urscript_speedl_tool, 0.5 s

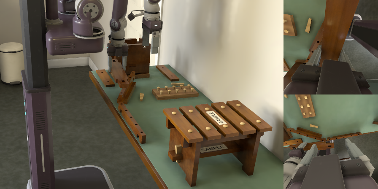R 61 526 1629, 0 100 1, 34 1 -94, 94. L -86 694 1788, -1 100 1, -98 0 -22, 57. Base. Camera 842, 2 42 91, 100 -5 0

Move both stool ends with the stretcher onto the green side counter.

speedl(in_tool([-0.001, -0.003, -0.001, 0.00, 0.00, 0.00]), a=5) # right
rq_move(0) # right
speedl(in_tool([-0.002, 0.000, 0.000, 0.00, 0.00, 0.00]), a=5) # left
rq_move(126) # left
set_base([-0.021, 0.242, -0.003])
